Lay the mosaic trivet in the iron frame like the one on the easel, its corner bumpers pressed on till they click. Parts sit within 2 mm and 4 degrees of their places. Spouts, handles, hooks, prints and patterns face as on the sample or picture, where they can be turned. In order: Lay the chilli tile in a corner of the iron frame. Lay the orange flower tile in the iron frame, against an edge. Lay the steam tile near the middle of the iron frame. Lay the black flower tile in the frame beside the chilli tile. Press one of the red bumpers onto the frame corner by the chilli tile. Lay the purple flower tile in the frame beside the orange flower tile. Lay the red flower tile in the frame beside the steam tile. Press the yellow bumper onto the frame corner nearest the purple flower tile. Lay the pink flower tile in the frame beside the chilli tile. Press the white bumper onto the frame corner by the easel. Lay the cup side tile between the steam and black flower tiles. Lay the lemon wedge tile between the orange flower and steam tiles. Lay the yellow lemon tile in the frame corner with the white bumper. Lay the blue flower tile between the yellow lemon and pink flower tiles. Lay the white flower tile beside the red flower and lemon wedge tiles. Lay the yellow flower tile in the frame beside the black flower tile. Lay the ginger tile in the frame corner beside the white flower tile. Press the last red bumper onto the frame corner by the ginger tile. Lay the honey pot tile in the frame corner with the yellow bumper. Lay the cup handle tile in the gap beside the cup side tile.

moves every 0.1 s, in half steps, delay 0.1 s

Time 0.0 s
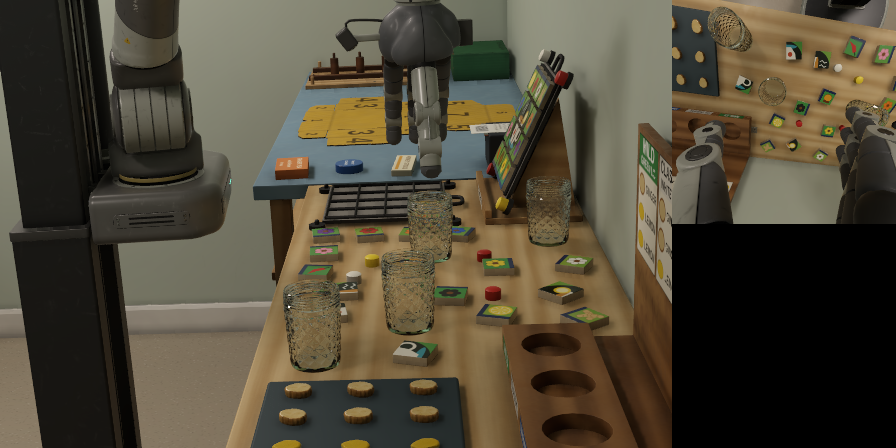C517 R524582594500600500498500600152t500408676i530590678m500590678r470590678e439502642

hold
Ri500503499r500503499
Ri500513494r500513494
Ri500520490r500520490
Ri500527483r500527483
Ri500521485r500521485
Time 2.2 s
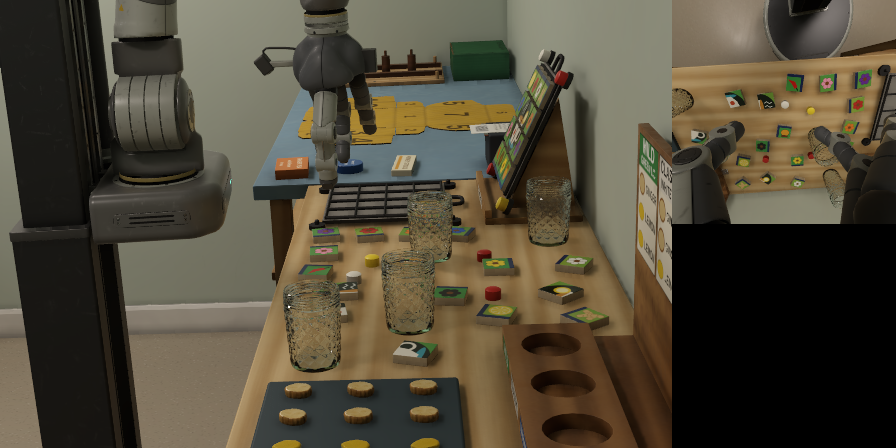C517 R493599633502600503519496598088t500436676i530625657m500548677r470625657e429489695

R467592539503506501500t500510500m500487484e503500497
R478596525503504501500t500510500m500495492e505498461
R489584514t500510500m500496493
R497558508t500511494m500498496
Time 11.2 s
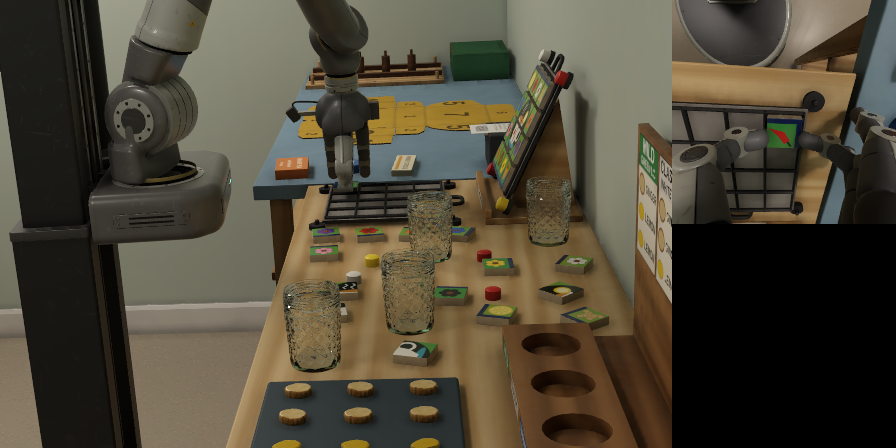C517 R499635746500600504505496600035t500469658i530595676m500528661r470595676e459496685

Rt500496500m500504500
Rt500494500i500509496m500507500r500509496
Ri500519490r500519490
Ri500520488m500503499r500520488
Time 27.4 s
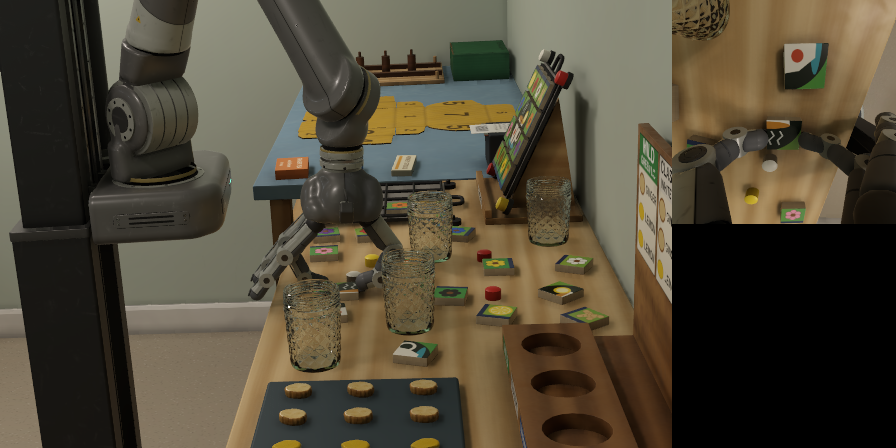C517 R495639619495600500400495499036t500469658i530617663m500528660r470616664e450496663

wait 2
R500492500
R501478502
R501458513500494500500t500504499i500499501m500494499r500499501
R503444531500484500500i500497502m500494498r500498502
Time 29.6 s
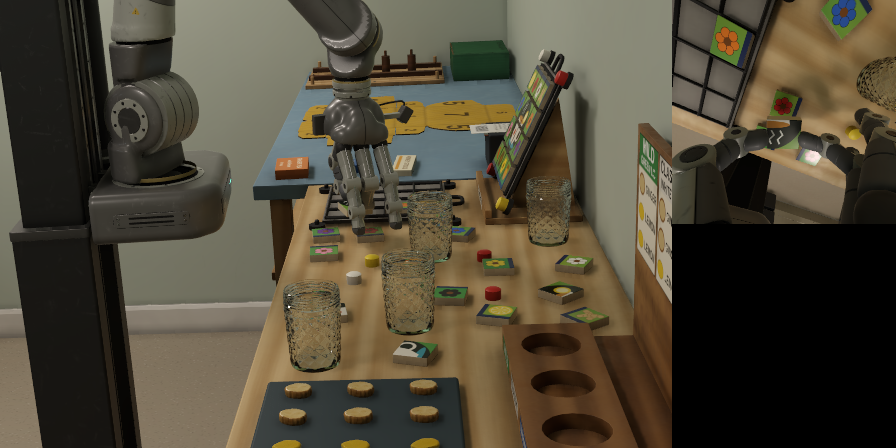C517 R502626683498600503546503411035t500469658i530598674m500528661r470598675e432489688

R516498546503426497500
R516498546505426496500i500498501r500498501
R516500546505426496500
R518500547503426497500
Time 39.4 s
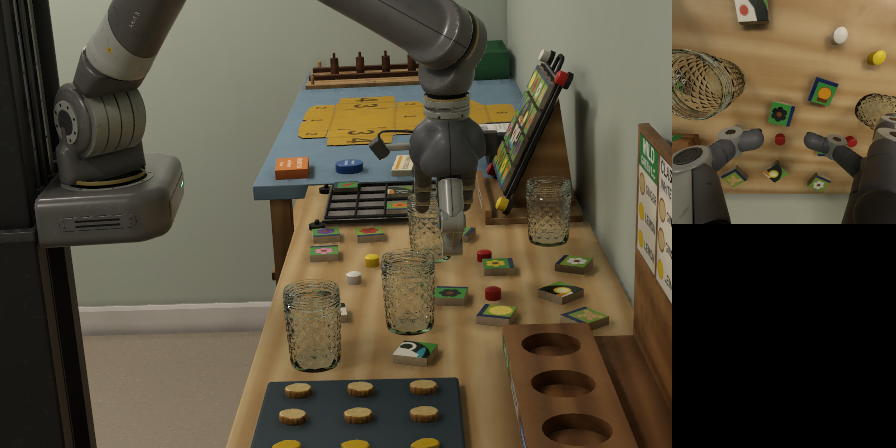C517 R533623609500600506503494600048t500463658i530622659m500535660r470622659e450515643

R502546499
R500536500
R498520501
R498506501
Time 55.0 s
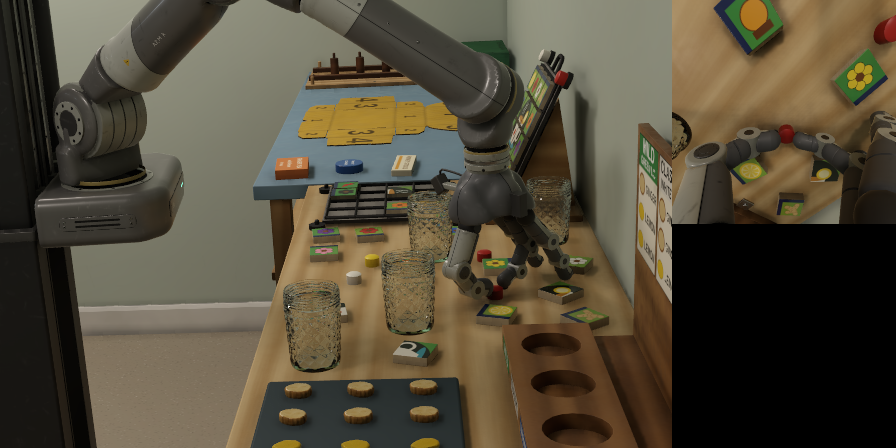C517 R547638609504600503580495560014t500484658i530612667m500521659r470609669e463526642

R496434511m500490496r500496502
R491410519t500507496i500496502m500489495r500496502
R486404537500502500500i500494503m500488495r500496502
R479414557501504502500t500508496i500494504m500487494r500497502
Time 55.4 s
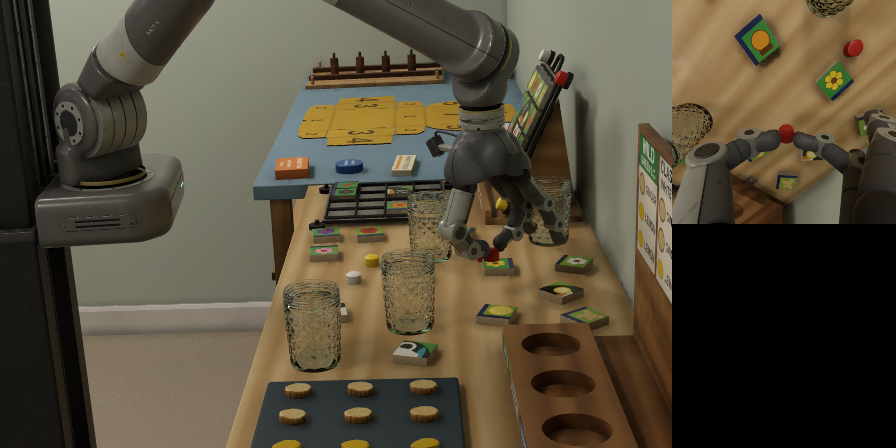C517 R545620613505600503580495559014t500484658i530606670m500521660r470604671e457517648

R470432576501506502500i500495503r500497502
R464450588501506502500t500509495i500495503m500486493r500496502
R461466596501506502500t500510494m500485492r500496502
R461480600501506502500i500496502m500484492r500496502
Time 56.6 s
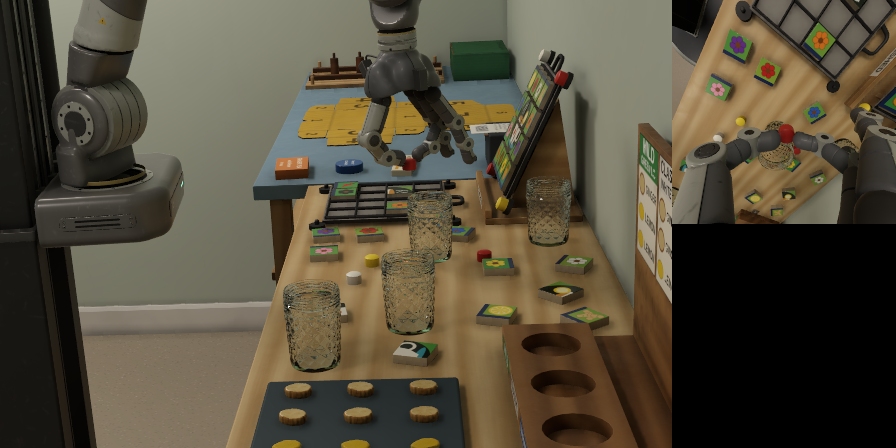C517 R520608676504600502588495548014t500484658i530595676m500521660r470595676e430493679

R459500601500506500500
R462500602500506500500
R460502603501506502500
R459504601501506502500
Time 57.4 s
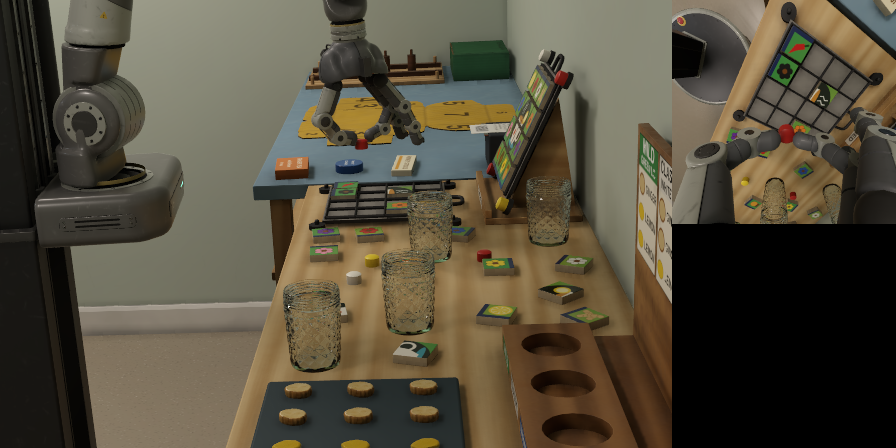C517 R503610721504600501592496539014t500484658i530595676m500521660r470595676e420491690

R461522600502506499500
R460526598502504499500
R461536596503504501500
R465548590503506501500e550512513
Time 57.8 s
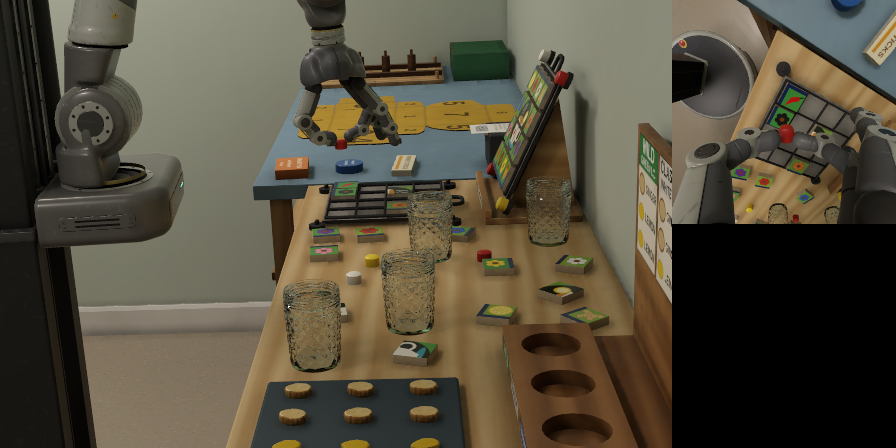C517 R494616743504600501593495535014t500484658i530595676m500521660r470595676e425492694

R471562574
R477572558500504500500
R485562535
R495544513502500499500
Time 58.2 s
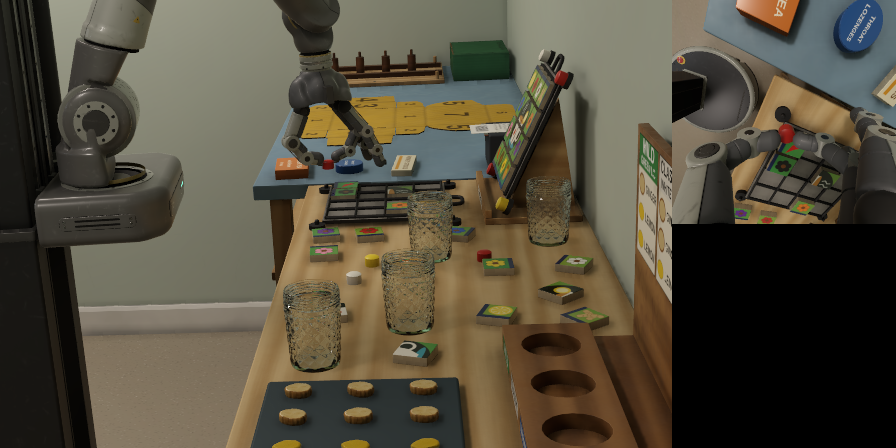C517 R489630756504600500595496532014t500484658i530595677m500521660r470595676e438496698

R498520501
R499506498
R500500500
hold
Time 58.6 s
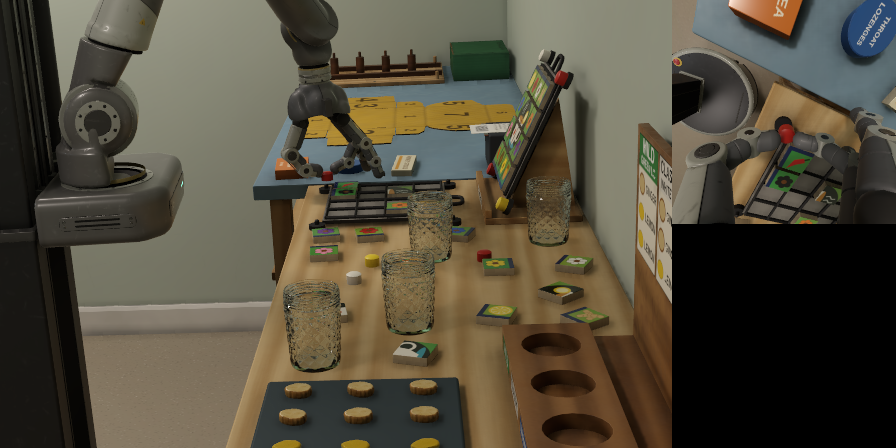C517 R489633756504600501594495533014t500484658i530595677m500521660r470595676e439497699

hold
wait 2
R498502496
R497508493
R498514495
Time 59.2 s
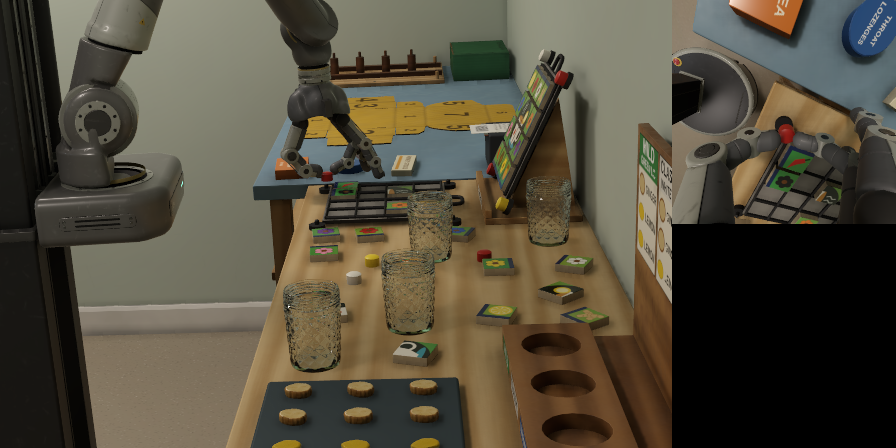C517 R488633755504600501594495533014t500484658i530595677m500521660r470595676e439497699

R499518498
R500518500
R500516500
R501510497
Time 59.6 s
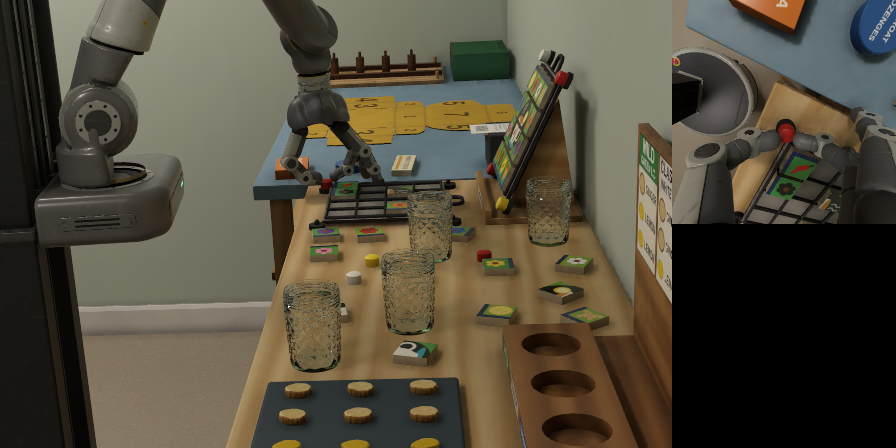C517 R488636756505600501594495533014t500484658i530595677m500521660r470595676e441498700

hold
hold
R501514497t500516491i500502499m500475486r500501499
R502520499t500520487i500501499m500468479
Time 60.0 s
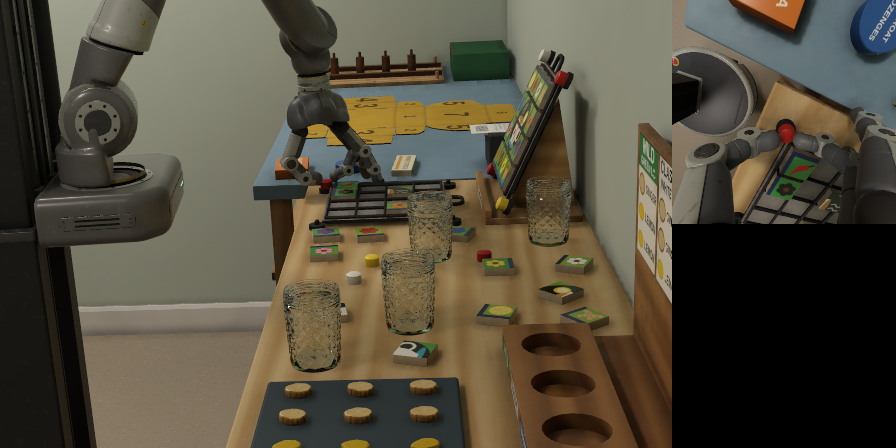C517 R488637755505600502594495533014t500484657i530595676m500521659r470595676e441498700

R502526499
R503534497t500521487i500499500m500467479r500499500
R503538497
R503542497
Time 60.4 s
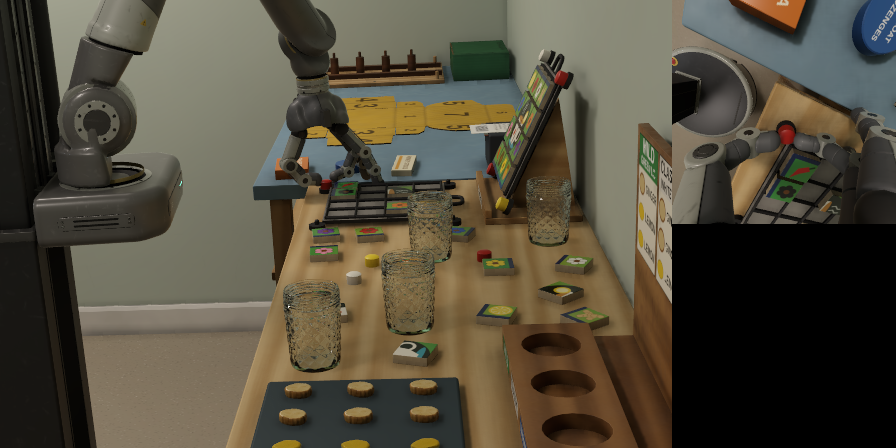C517 R488637756506600502594494533015t500484655i530595676m500522657r470595676e442498700

hold
Rt500520491m500467484
hold
hold
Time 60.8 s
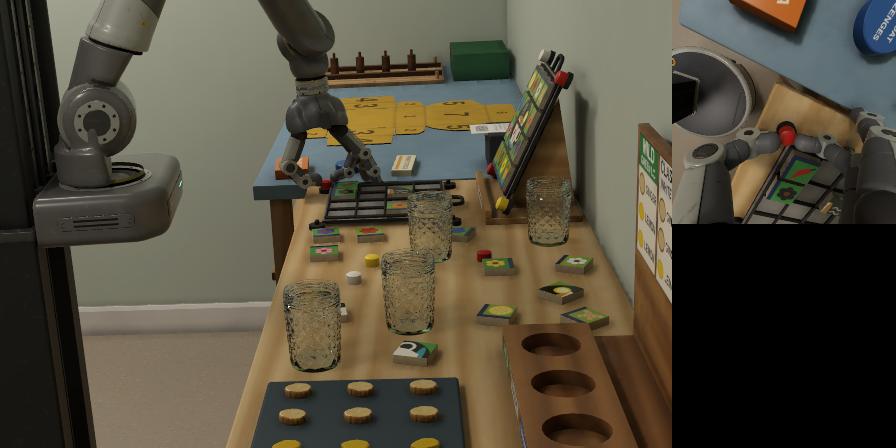C517 R488638756506600502594493533015t500484654i530595676m500523656r470594676e442498700

R504530498t500517493i500499500m500471487r500500501
R504522498t500515495m500474490
R503510497t500514496m500476492
R503498497t500513496m500478492r500499500
R503492497t500511496i500501500m500481493
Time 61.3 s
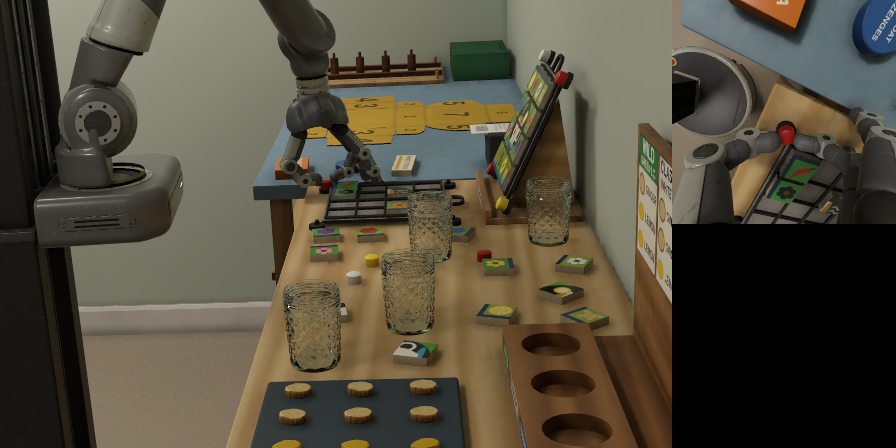C517 R488637756505600502594494533014t500484657i530594676m500521659r470594677e441498700

R501490497t500509496i500503499m500485494r500502499
R501490497t500507496i500505498m500489495r500506497
Rt500504497i500508496m500493497r500509496
Rt500503497i500511495m500496497r500511494
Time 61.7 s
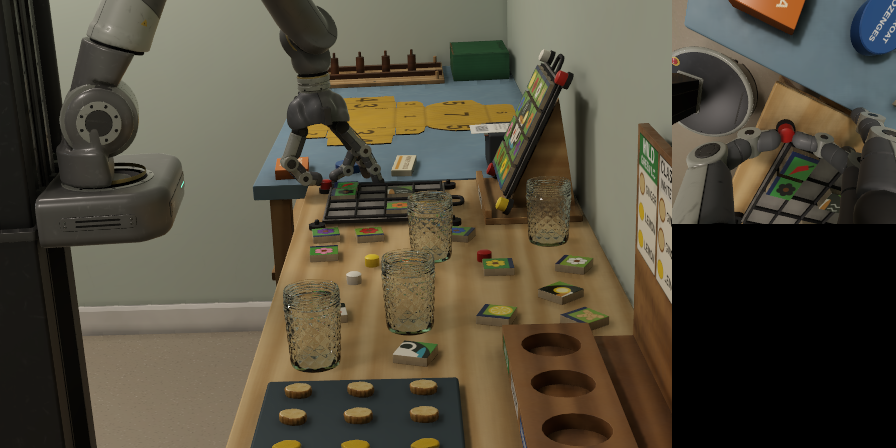C517 R488636756505600501594495533013t500484659i530598675m500520660r470598675e441498700

Ri500511494r500511494
Rt500504497i500508495m500495497r500508495
Rt500505498m500496499
Rt500503499i500501499
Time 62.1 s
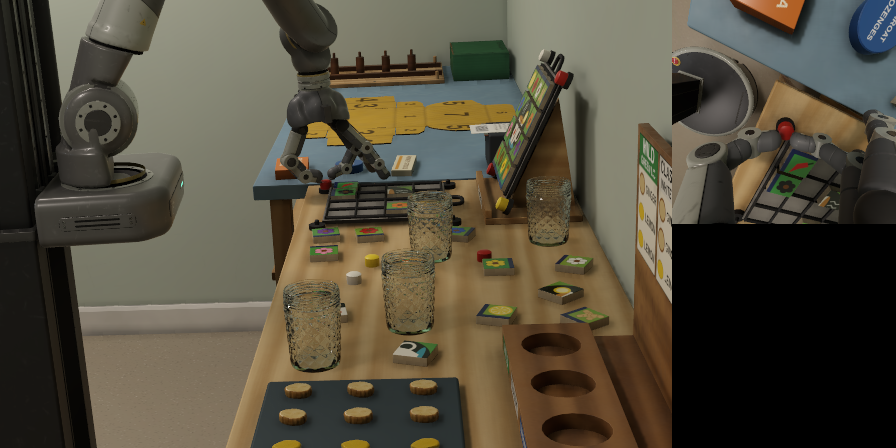C517 R488635755505600501594495533006t500487656i530610668m500516657r470610668e440497699

Rt500500502i500514489m500500503r500515489
Rt500502502i500514489m500498503
hold
Rt500503500m500495500
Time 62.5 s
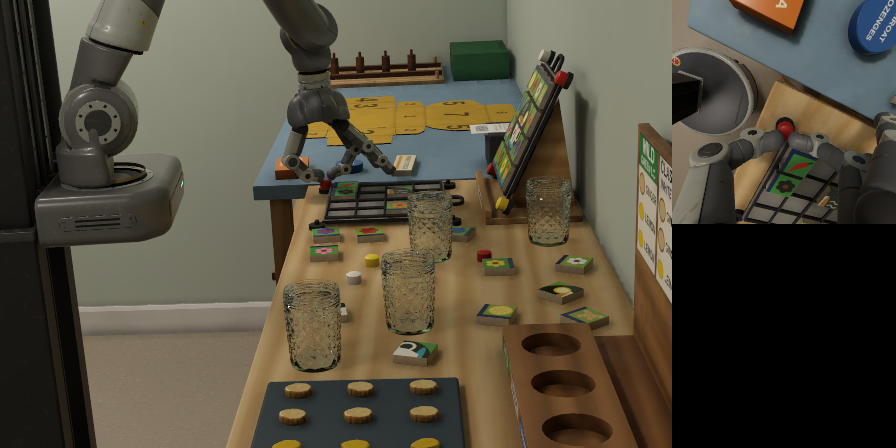C517 R488635755505600501594495533003t500488658i530622659m500514660r470623659e440497699

Rt500494500m500501500
Rt500482502m500511500
Rt500472500m500522500
Rt500471499m500521500
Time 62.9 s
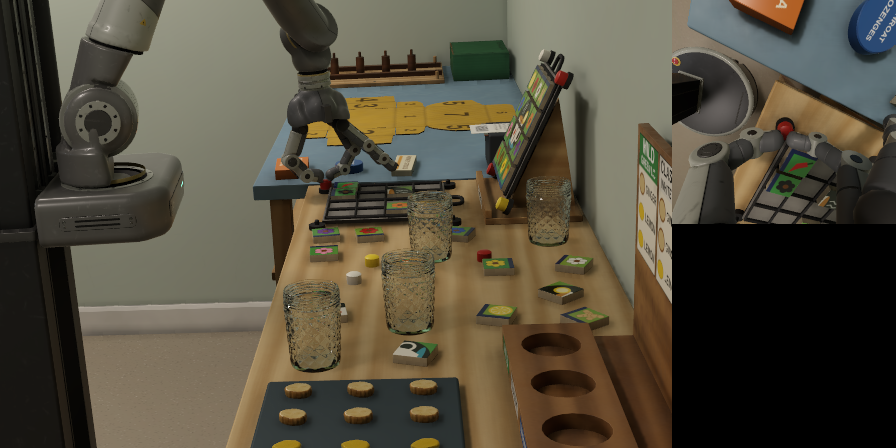C517 R488635755504600501594495533015t500480658i530624657m500519660r470625657e440498699

Rt500486499m500513500
Rt500497500m500504500
hold
hold
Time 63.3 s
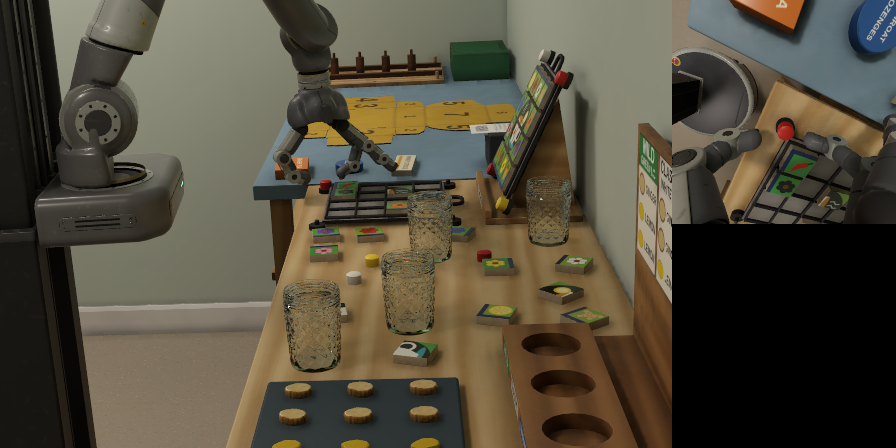C517 R488635755504600501594495533050t500462657i530624657m500535660r470625657e440498699

hold
R501488497t500501500
R500472496502502499500
R501462471502504499500
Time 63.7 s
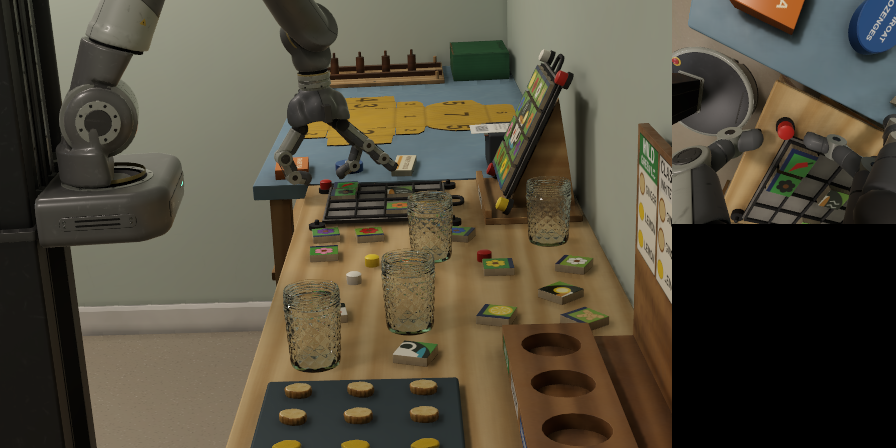C517 R488634755505600502594495532048t500463658i530624657m500535660r470625657e438496698

R501460438500506500500
R501472412498508501500
R501486399498512501500
R503496394500512500500
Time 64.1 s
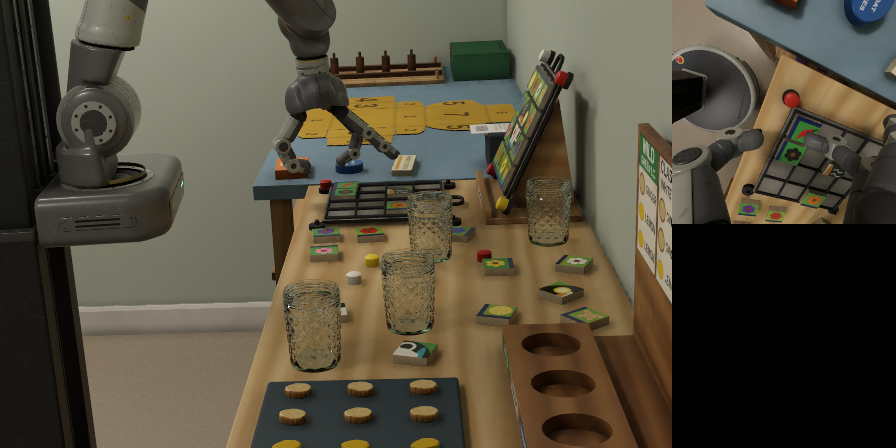C517 R488627740505600501596495527048t500463658i530624657m500535660r470625657e425492693

R502498390500512500500
R500500391498512501500
R501500393498512501500
R503500392498512501500
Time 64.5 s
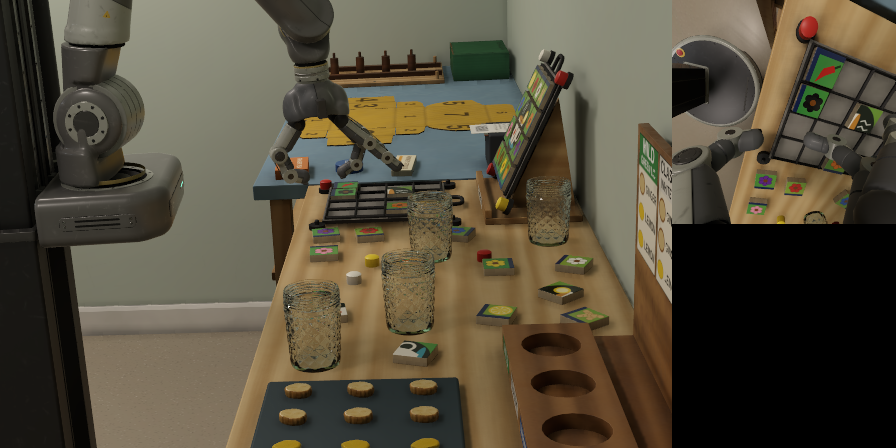C517 R489626717505600501598495518048t500463658i530624657m500535660r470625657e417490690

R502500390498512501500
R502506394498512501500
R502512401498510501500
R503520427498508501500
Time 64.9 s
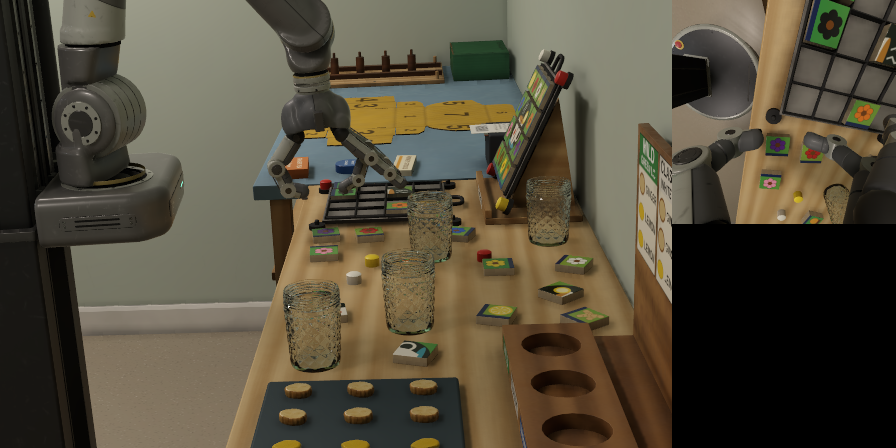C517 R489627693505600501599495510048t500463658i530624657m500535660r470625657e415490687

R501526458
R500520485
hold
R498500501499500498500
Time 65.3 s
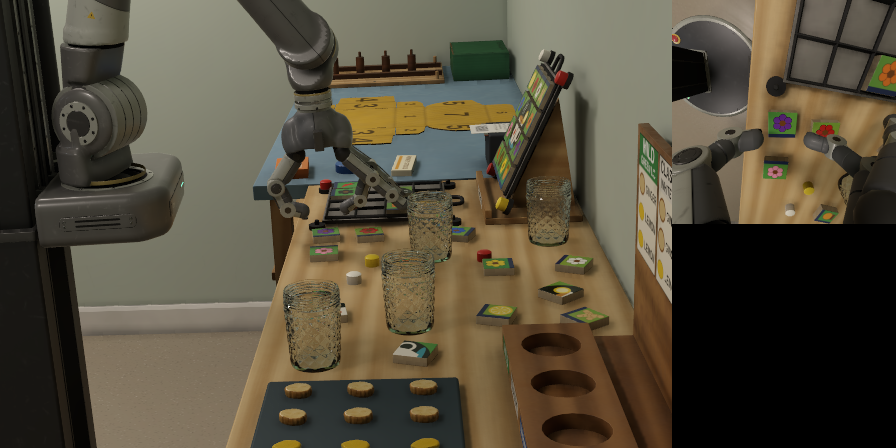C517 R489631685504600501600495507048t500463658i530624657m500535660r470625657e418490685

hold
hold
R502506499
R499514498
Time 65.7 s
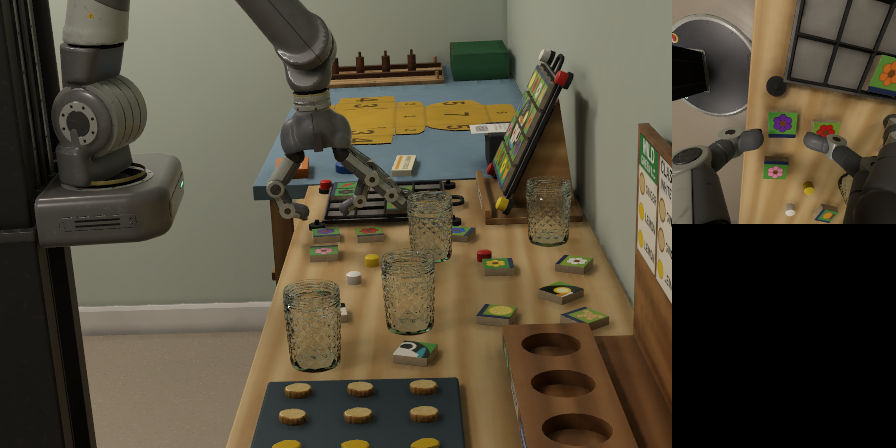C517 R489631685505600501600495507048t500463658i530624657m500535660r470625657e418490685

R499526498
R499534498
R500528500
R500518500
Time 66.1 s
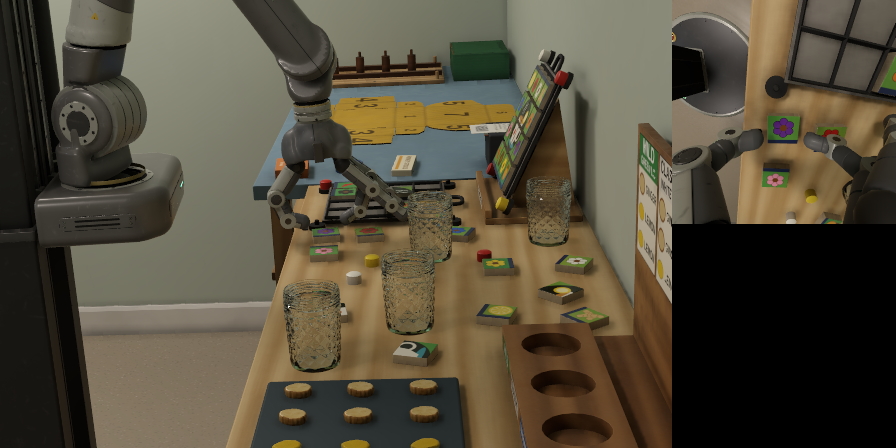C517 R489637684505600501600495507048t500463658i530624657m500535660r470625657e424492683

R500508500
hold
hold
hold
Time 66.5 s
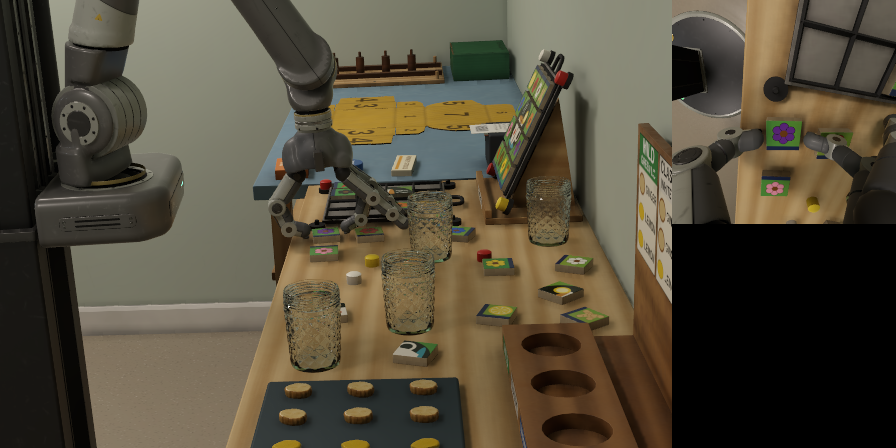C517 R489639685505600501600495507048t500463658i530624657m500535660r470625657e425492683

Rt500505500m500495500
hold
Rm500495500
Rt500506500m500495500
Rm500495500
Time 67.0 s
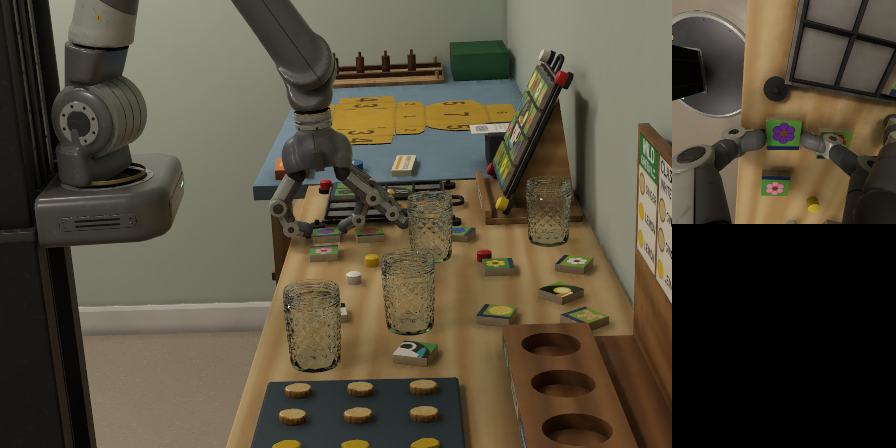C517 R489639685505600501600495507038t500467658i530624657m500529660r470625657e425492683

Rt500501499m500497499
Rt500502498i500497503m500495497r500498502
R500502500t500503498i500496503m500494497r500497503
Ri500495504m500495499r500496503
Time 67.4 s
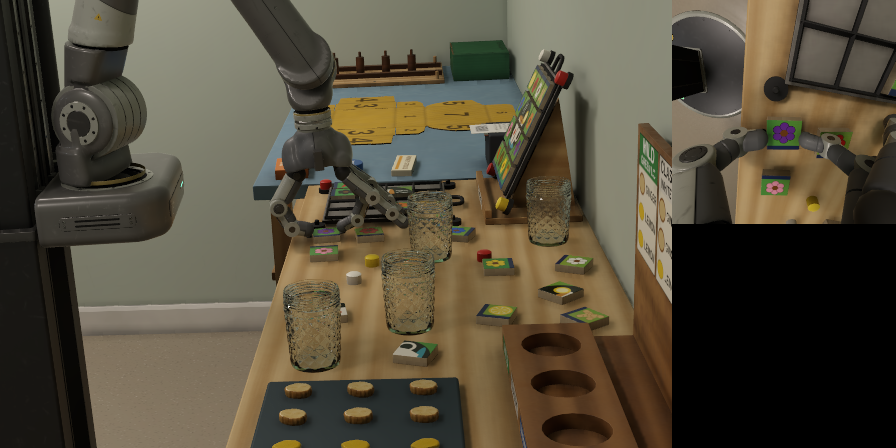C517 R489639685505600500600495507036t500469658i530623658m500528660r470624658e425492683

Ri500495504m500495499r500497503
Rr500497502
Ri500497503r500495504
Ri500496503
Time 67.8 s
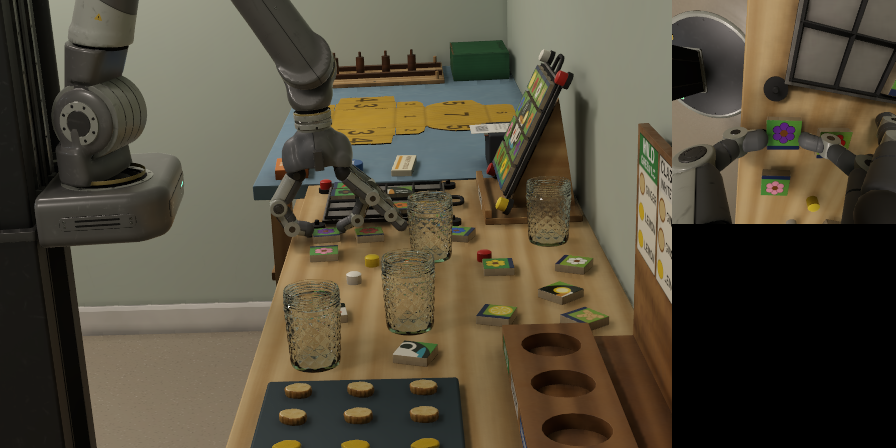C517 R489639685505600500600495507036t500469658i530618663m500528660r470619662e425492683

Rr500496503
R500494500
R500480500
R509464511t500504499m500494498r500499501
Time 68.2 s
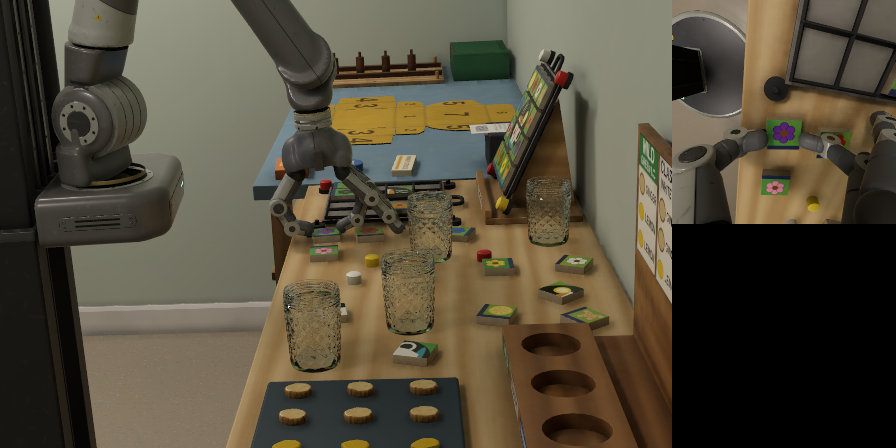C517 R489637685505600501600495507035t500469658i530614665m500528660r470614665e423491683

R524450531499504498500t500505499i500499501m500493498r500498501
R541454549499508498500i500498502m500492497r500497502
R555468565499512498500t500506498i500497502m500491496r500497502
R561488574499512498500i500496503m500490496r500497502
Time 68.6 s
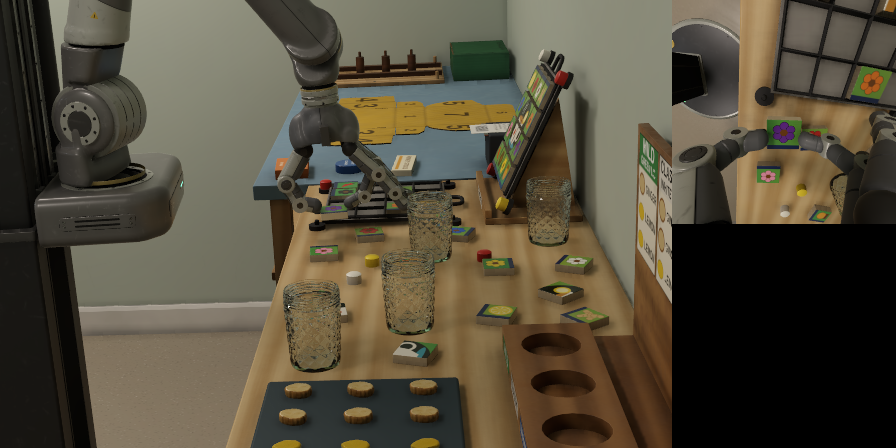C517 R496628692507600500600493503035t500469658i530613666m500528660r470612667e422491686

R561502574501512497500t500507497i500496502m500489495r500497502
R547512558500510496500t500508497i500496502m500488495r500496502
R527522532e540512496
R510520513i500497502m500487494r500496502
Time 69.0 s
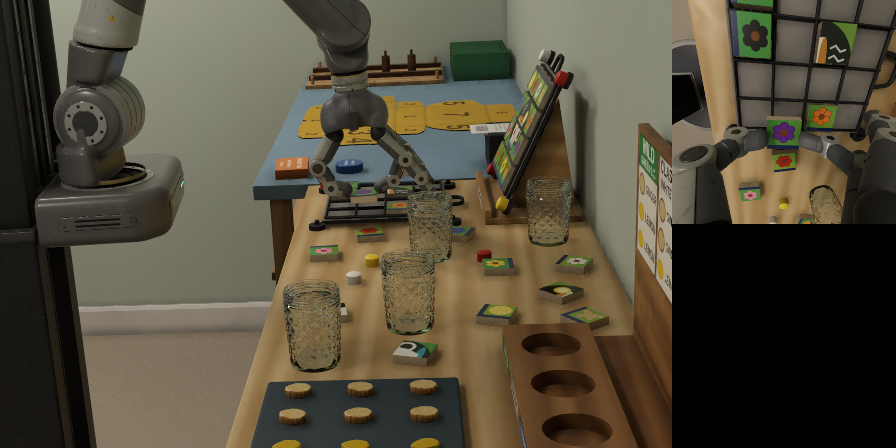C517 R507629706508600498600492494035t500469658i530607669m500528660r470608669e433494686

R503508503t500509496i500497502m500486494r500497502
R500500500502500499500i500496503m500485494r500496502
Rt500510496i500496502m500484493r500496502
Ri500496502r500496502
